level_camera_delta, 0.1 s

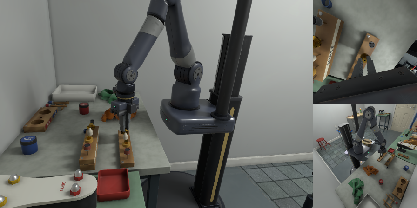R -100 371 704, 1 100 1, 59 -1 81, 14. Base. Camera 1242, 3 35 94, 100 -8 0

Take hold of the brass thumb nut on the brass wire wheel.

R500501501501557500495 B500500500
